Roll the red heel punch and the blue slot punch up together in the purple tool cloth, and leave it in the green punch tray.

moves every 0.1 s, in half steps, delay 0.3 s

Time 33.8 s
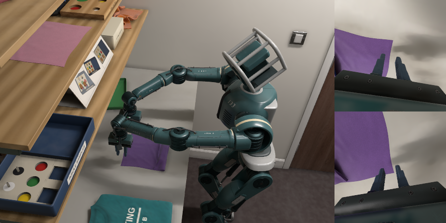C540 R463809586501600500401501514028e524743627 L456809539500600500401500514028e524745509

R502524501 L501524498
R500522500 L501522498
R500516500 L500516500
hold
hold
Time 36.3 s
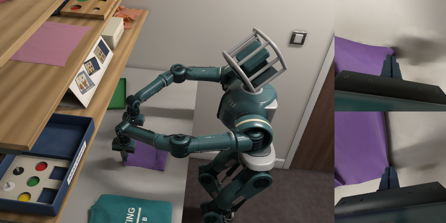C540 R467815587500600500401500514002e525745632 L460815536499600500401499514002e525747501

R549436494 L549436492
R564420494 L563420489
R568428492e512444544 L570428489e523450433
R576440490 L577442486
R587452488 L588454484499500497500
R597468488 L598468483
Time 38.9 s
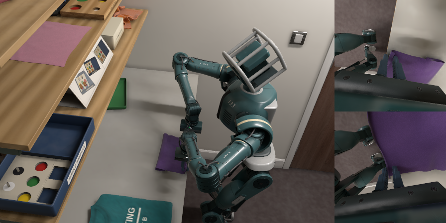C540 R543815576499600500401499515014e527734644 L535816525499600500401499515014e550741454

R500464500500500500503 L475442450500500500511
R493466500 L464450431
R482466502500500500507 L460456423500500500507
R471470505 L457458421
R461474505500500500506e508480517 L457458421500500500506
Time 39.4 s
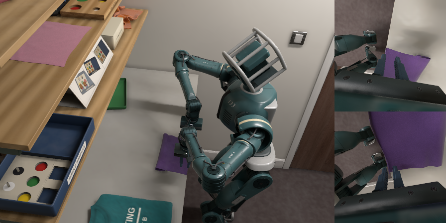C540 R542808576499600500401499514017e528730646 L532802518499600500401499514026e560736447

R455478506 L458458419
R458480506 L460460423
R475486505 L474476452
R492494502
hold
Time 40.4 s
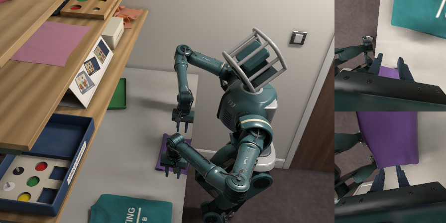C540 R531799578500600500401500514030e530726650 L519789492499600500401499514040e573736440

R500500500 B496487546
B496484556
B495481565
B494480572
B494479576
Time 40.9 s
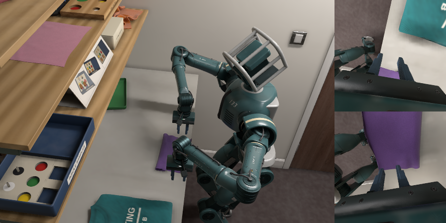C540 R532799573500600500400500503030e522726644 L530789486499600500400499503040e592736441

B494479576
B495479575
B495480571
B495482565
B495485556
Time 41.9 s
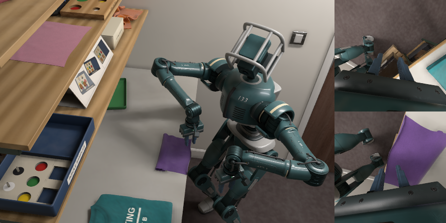C540 R541799554500600500409500458030e501726614 L578789476499600500409499458040e652736462

hold
hold
R477508502501474503500
R453516502504446505500
R441520502506436506500
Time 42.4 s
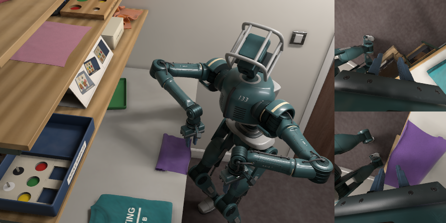C540 R542799553500600500411500455030e500726612 L582789476499600500411499455040e656736464

R441520502504436508500
R444520501503434507500
R443520503503434507500
R442520500504434508500e497504512
R447518501504440508500
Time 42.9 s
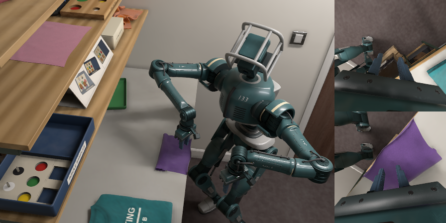C540 R530804554495600502442499418030e498730616 L582789476499600500411499455040e656736464

R467510500502462504500
R487504501
hold
hold
R503524507
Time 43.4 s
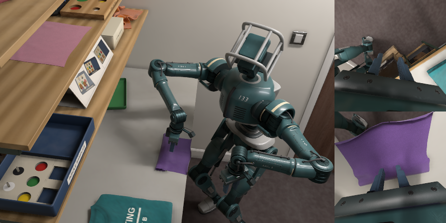C540 R518808554490599501485500401030e497731619 L582789476499600500411499455040e656735464

R498544513
R473534516502500501500
R442510512
R426500511
R425502512
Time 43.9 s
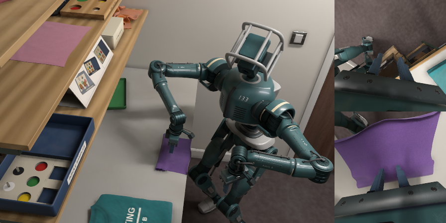C540 R518812555490599502486500401030e496733620 L582789476499600500411499455040e656736464

R426502511
R426504511
R426502511
R434500509
R476480503
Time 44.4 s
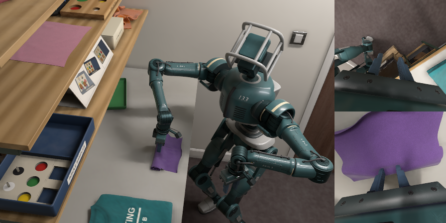C540 R500813558490599502486501401030e495735627 L582789476499600500411499455040e656735464

R530458494e503470502
R575466488
R593488487
R563500492
R524500497
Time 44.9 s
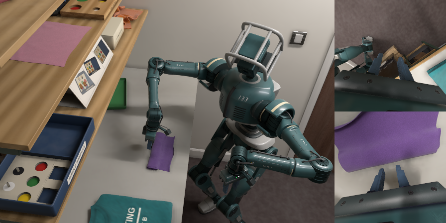C540 R491809560490599502486500401030e495733630 L581789476499600500411499455040e656736464

hold
hold
hold
hold
R502504501
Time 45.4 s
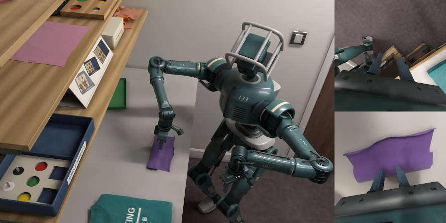C540 R504808558489599502486500401030e496731627 L582789476499600500411499455040e656736464

R513524499498498499500
R518542495
R488534499
R448512506
R427500509
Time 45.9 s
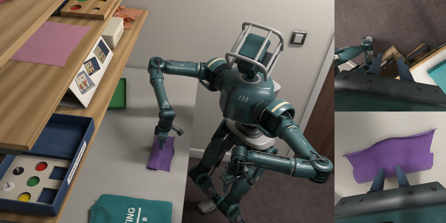C540 R505809558490599502486500401030e496732626 L582789476499600500411499455040e656736464

R424504510
R424504510
R423508511
R424504510
R431502510499502502503
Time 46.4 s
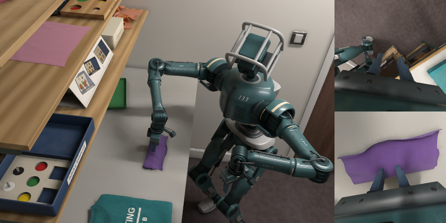C540 R493813559490599501487500401030e495735629 L582789476499600500411499455040e656736464

R458484506498512499500e501490506
R487460501498526499511
R507464500497550498500
R516484498495568497509
R517498499495578497500
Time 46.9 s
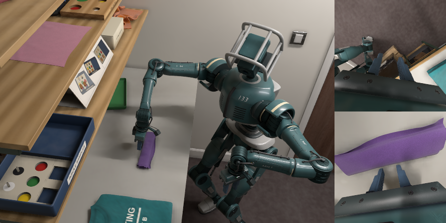C540 R476812562491600501483500401033e495736631 L581789476499600500411499455040e656736464

R518500498496578495509
R519498496496578495500
R519498496496580495510e501492498
R521500497496580495500e501490498
R518500498496578495509
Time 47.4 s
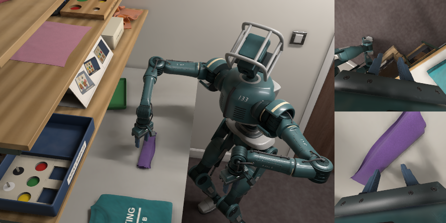C540 R480808561494600502431498428060e495734631 L582789476499600500411499455040e656736464

R518500498496578495500
R517498497495574497500
R511498498497548498500
hold
hold
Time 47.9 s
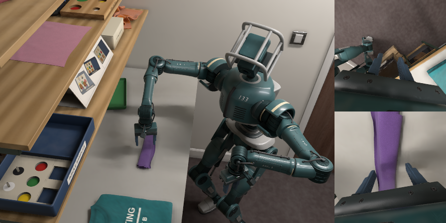C540 R485807560500600501400500492078e495733631 L582789476499600500411499455040e656735464

hold
R506524499502498501500
R508548498502496501500
R507556500
R503546499
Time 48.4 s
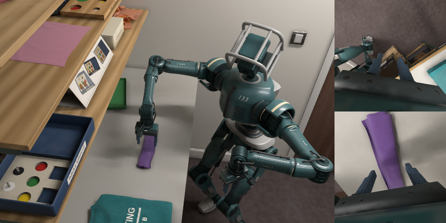C540 R486807560500600499401500513078e495733632 L582789476499600500411499455040e656735464

R501528498500500500500
hold
hold
R499500502500500500460
R499500502500500500460
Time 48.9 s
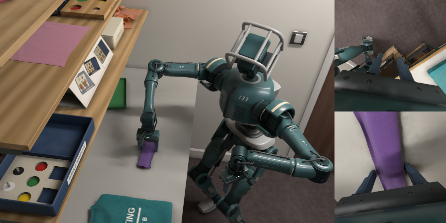C540 R487818560500600500401500512078e495738629 L582789476499600500411499455040e656735464

R500500500500500500460
R500500500500500500490
R501500498500500500490
R500500500500500500490
R500500500500500500490
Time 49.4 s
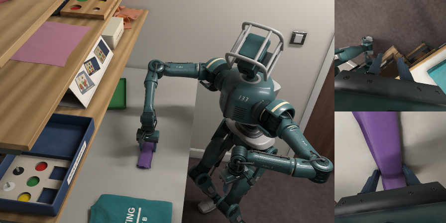C540 R487819560500600500401500512055e495738629 L582789476499600500411499455040e656735464

R499500502500500500490
R499500502500500500490
R499500502500500500490
hold
hold
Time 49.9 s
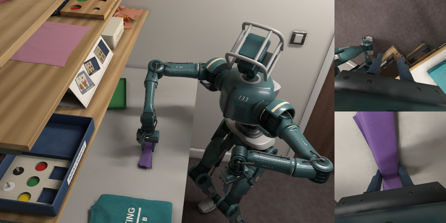C540 R487818560500600500401500512041e495738629 L582789476499600500411499455040e656735464

hold
hold
R499472502
R496446507e502468511
R485434526
R475442553
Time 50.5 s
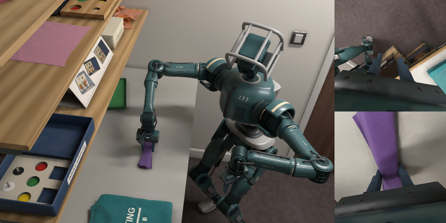C540 R487818560500600500401500512041e495738630 L582789476499600500411499455040e656735464

R465452575
R458460585
R456466588
R455470590502500501500
R454472592
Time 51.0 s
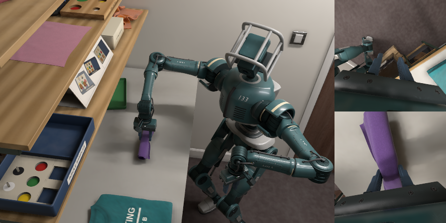C540 R483805570500600500401500512041e496732641 L582789476499600500411499455040e656736464

R454472592e523498566
R455476593500498500500e526498563
R455482593500496500500
R455490593502494501500
R455496593502492501500
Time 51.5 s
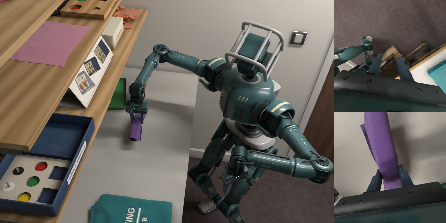C540 R471798594500600500401500512041e501731661 L582789476499600500411499455040e656736464

R454498594502490501500
R453498593500490500500
R454498594500492500500
R455498593502492501500
R455500593502492501500
